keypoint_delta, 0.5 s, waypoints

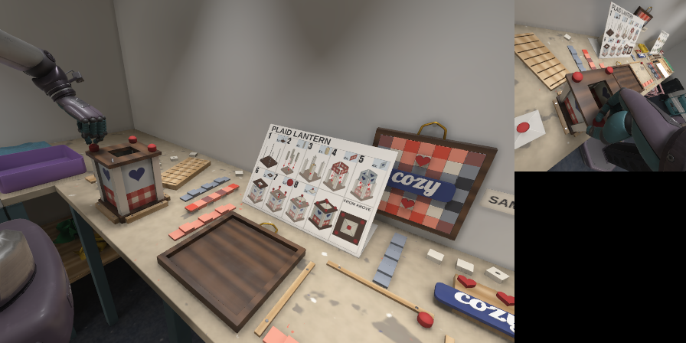R -491 244 715, -11 99 2, 99 11 -7, 6, tips 23 25 126, 18 50 118, 7 42 70, -10 41 63, -22 40 56. Base. Camera 466, 2 41 91, 100 -4 0

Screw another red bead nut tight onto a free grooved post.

R502505498473498497530503494t495494499i492542506m499501504r500499503l501499503 B500500500
